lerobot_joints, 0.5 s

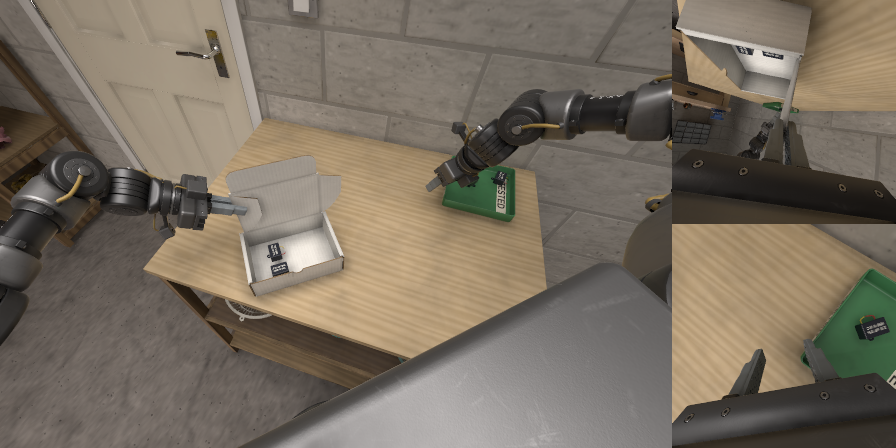R joints 95 70 -123 97 -38 -10 -72, 533 -523 85, 42 4 -91, 9 -100 0, 54. L joints 65 14 -60 57 -68 22 25, 598 -15 155, -13 -86 -49, 99 -15 1, 5. Torso joints 777. Base. Head -24 53. Camera 117 -31 665, 55 -25 -80, -41 -91 0
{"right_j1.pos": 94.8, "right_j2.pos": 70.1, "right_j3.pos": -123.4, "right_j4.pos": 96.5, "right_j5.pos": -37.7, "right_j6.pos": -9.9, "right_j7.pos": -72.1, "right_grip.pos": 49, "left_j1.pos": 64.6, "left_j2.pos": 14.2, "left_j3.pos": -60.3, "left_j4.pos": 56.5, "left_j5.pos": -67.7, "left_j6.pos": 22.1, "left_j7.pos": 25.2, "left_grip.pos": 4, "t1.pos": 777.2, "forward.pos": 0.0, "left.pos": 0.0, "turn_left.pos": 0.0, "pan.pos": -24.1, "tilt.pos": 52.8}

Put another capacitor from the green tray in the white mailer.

{"right_j1.pos": 89.4, "right_j2.pos": 69.0, "right_j3.pos": -123.5, "right_j4.pos": 69.5, "right_j5.pos": -32.2, "right_j6.pos": 12.5, "right_j7.pos": -90.2, "right_grip.pos": 49, "left_j1.pos": 64.7, "left_j2.pos": 13.8, "left_j3.pos": -60.8, "left_j4.pos": 55.6, "left_j5.pos": -67.9, "left_j6.pos": 22.1, "left_j7.pos": 25.1, "left_grip.pos": 0, "t1.pos": 776.9, "forward.pos": 0.0, "left.pos": 0.0, "turn_left.pos": 0.0, "pan.pos": -24.1, "tilt.pos": 52.7}
